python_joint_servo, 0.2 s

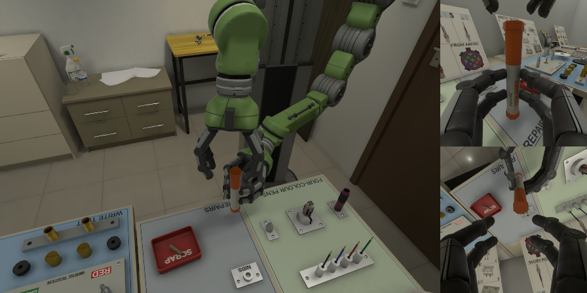R joints 15 -1 81 49 118 149 30, 563 -328 212, 27 -8 -96, 27 96 0, 56, tips 18 -36 146, 18 36 147, -18 35 146, -18 -35 146. L joints -55 11 8 73 101 23 -22, 529 -302 99, 81 -59 -6, -59 -81 0, 14, tips 19 14 146, 18 -16 146, -18 -16 146, -18 15 146. Torso joints 714. Base. Camera 903 -391 564, -76 10 -65, 14 99 0
right.servo_j([0.258, -0.010, 1.408, 0.861, 2.063, 2.607, 0.515])
right.gripper.move(0.056)
right.move_thumb(0.018, -0.036, 0.146)
right.move_index(0.018, 0.036, 0.147)
right.move_middle(-0.018, 0.035, 0.146)
right.move_ring(-0.018, -0.035, 0.146)
left.servo_j([-0.961, 0.192, 0.143, 1.277, 1.759, 0.397, -0.385])
left.gripper.move(0.014)
left.move_thumb(0.019, 0.014, 0.146)
left.move_index(0.018, -0.016, 0.146)
left.move_middle(-0.018, -0.016, 0.146)
left.move_ring(-0.018, 0.015, 0.146)
torso.move(0.714)
base.move(0.000, 0.000, 0.000)

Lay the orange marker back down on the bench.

right.servo_j([0.305, 0.171, 1.284, 0.783, 2.117, 2.559, 0.515])
right.move_index(0.018, 0.036, 0.146)
right.move_ring(-0.018, -0.036, 0.146)
left.servo_j([-0.950, 0.053, 0.396, 1.246, 2.229, 0.525, -0.915])
left.gripper.move(0.001)
left.move_thumb(0.019, -0.016, 0.129)
left.move_index(0.019, 0.027, 0.117)
left.move_middle(-0.017, 0.026, 0.119)
left.move_ring(-0.017, -0.025, 0.120)
